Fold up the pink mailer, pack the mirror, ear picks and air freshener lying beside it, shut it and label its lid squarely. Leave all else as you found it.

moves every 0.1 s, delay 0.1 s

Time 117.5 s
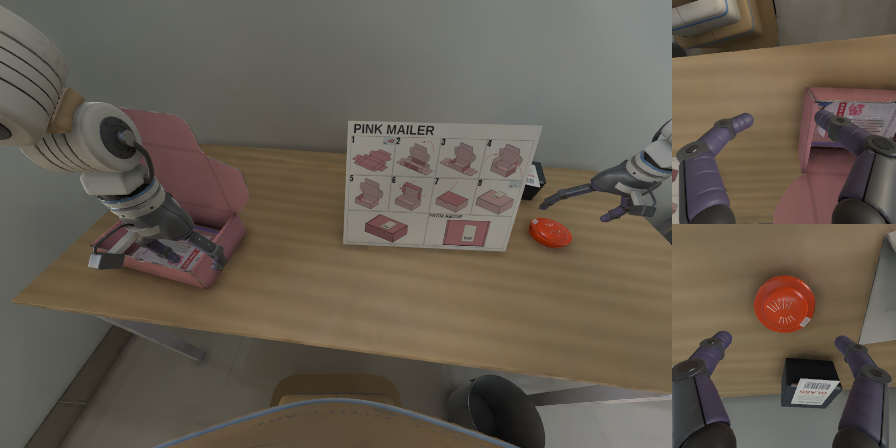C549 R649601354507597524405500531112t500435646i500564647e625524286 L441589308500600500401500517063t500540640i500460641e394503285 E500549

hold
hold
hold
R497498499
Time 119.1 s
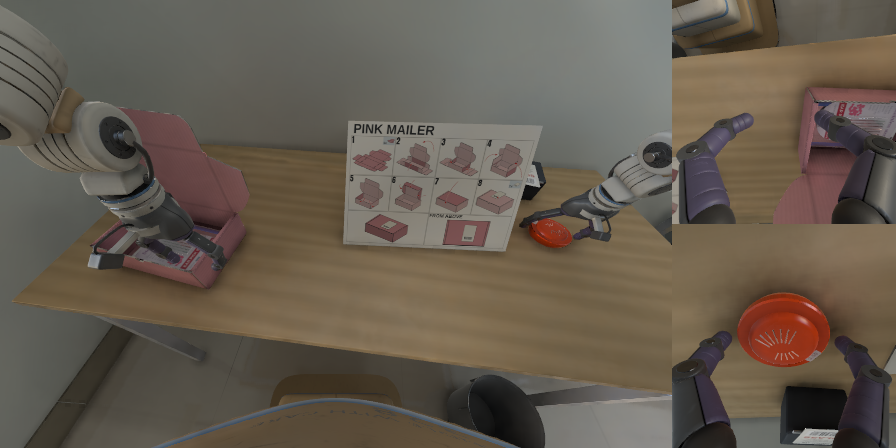C549 R648622354508597524405500531112t500435646i500564647e627536287 L441589308500600500401500517063t500540640i500460641e394503285 E500549

hold
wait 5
Rt500506500i500495500
hold
Rt500505500i500495500
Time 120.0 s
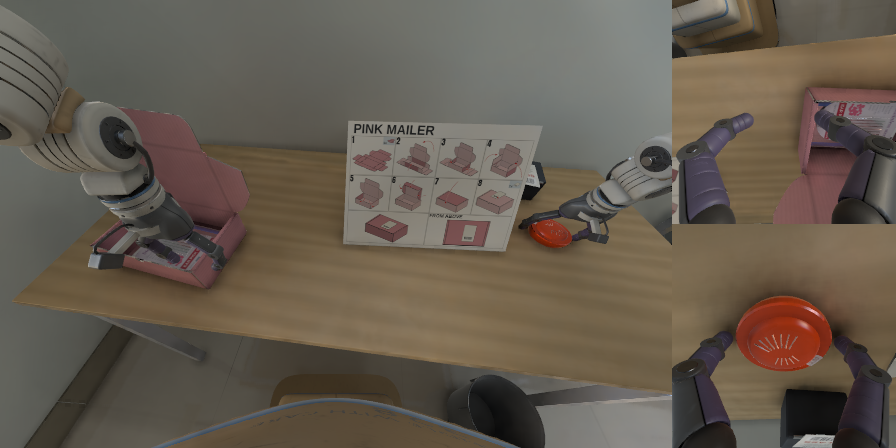C549 R648622354508597525405500531107t500438646i500562647e627536286 L441589308500600500401500517063t500540640i500460641e394503285 E500549

Rt500502500i500495500
Ri500495500
Rt500502500i500495500
Rt500503500i500495500
Rt500504500i500495500
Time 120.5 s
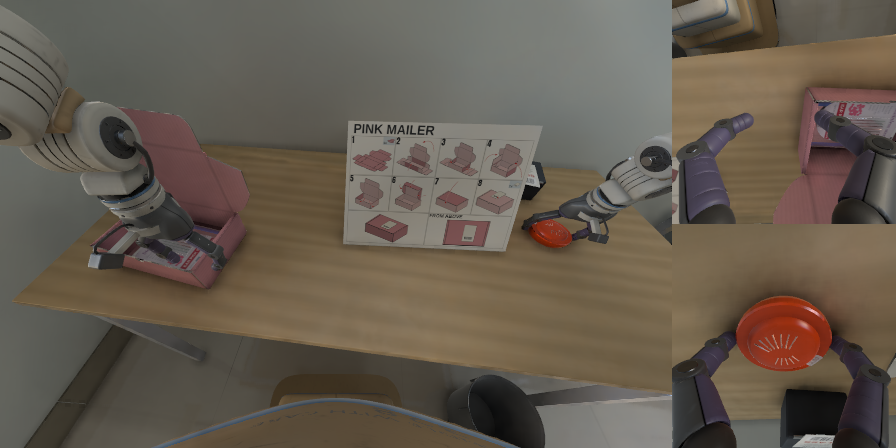C549 R648622354508597525405500531096t500443646i500554646e627536286 L441589308500600500401500517063t500540640i500460641e394503285 E500549

Ri500494500
Rt500503500i500495500
Rt500501500i500499500
Rt500504501i500492501
Rt500510501i500484500
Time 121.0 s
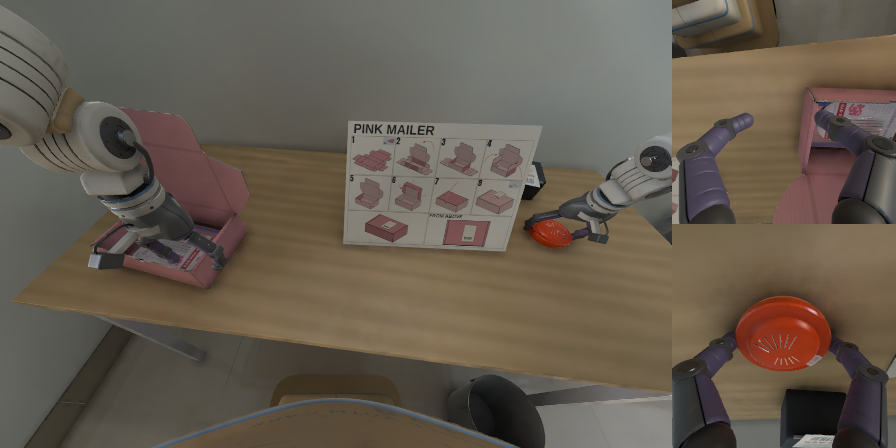C549 R648622354508597525405500531087t500446646i500549647e627536286 L441589308500600500401500517063t500540640i500460641e394503285 E500549

Rt500514501i500477499
R499496498t500514500
R499493498t500516500i500477498
R499482499
R499466499
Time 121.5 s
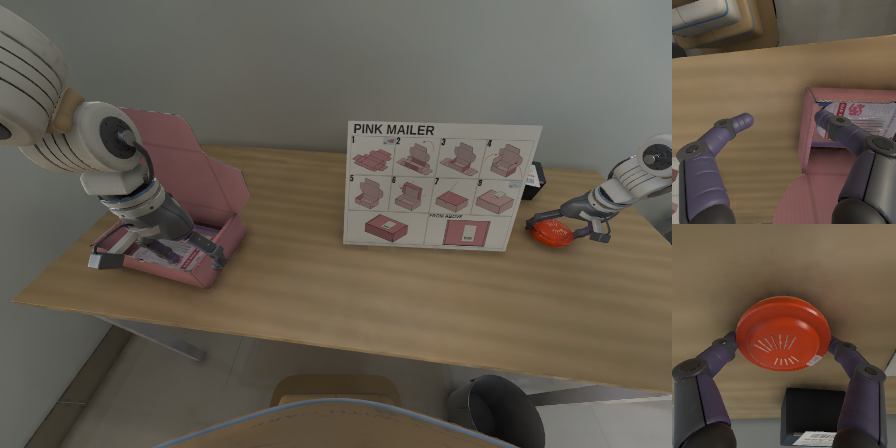C549 R648619354508597525405500531085t500447646i500548647e627534286 L441589308500600500401500517063t500540640i500460641e394503285 E500549

R498454498
R496449497
R487454490500498500500
R472463480499495500500
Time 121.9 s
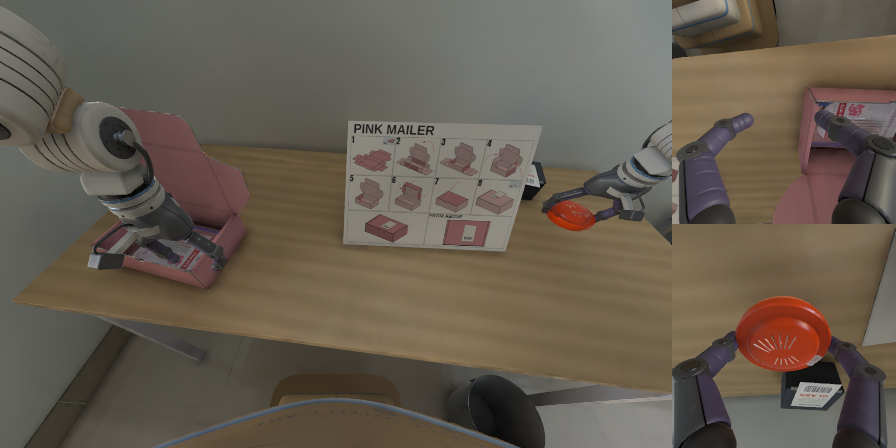C549 R645600352508596525404500529085t500447646i500548647e629524282 L441589308500600500401500517063t500540640i500460641e394503285 E500549

R460475470499494500500
R452486466500493500500e515493474
R446491464500491501500e512495477
R444494464499490501500e506493485
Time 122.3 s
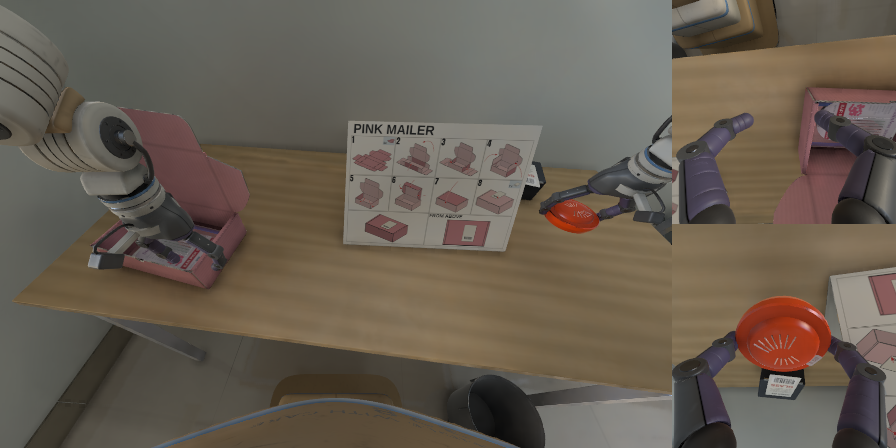C549 R629593341506596526402501520085t500447646i500548647e635521272 L441589308500600500401500517063t500540640i500460641e394503285 E500549

R443494466499490501500e501492493
R441494468499491501500e496490501
R440494472499490501500e489482508
R438494477499490501500e483477515
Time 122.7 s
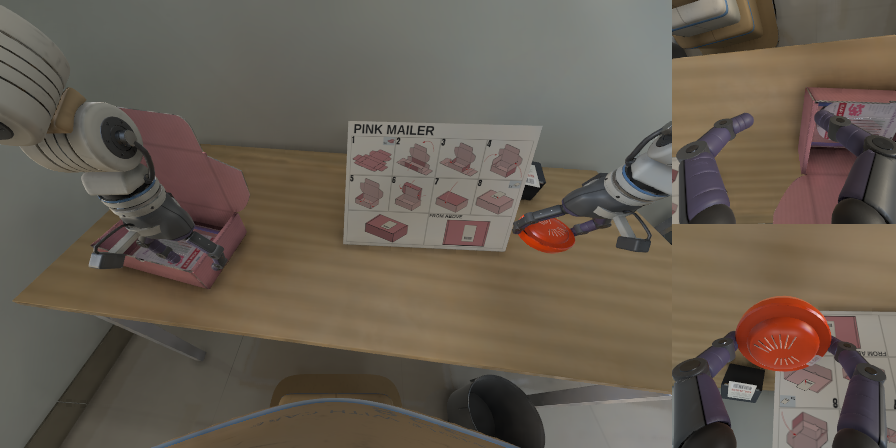C549 R602590326502596527400501504085t500447646i500548647e635515269 L441589309500600500401500517063t500540640i500460641e394503286 E500549

R438494483498490501500e476477523
R437494491498489501500e469479530
R438494499499489501500e463480532
R439494504499490501500
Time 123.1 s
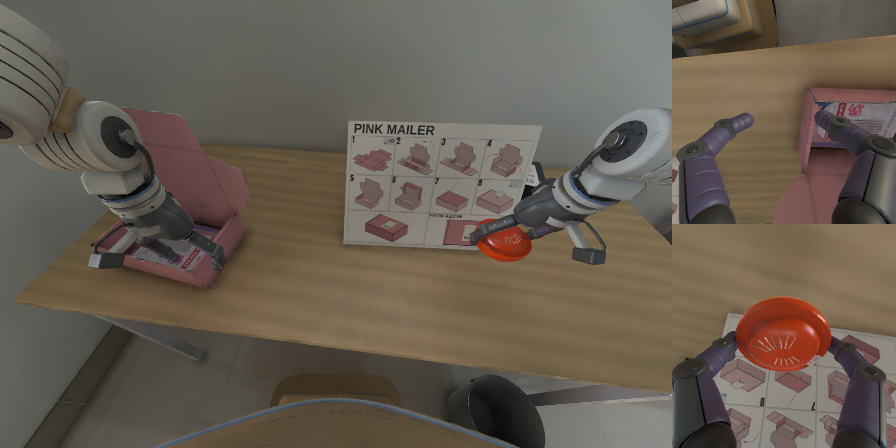C549 R579588322499596526400501491085t500447646i500548647e626507277 L441589309500600500401500517063t500540640i500460641e395503286 E500549

R453495505499493502500
R476498501499496502500
R495499499
hold
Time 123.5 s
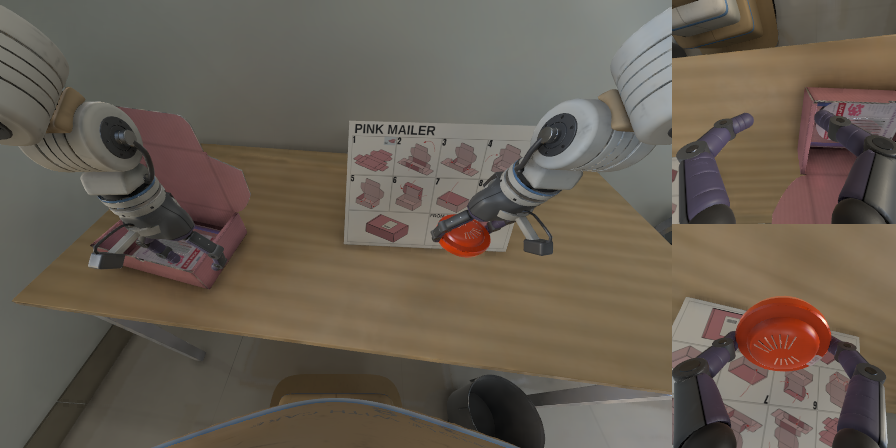C549 R563587324496597525402500482085t500447646i500548647e613502286 L441589308500600500401500517063t500540640i500460641e395503285 E500549

hold
hold
hold
R501499499
hold
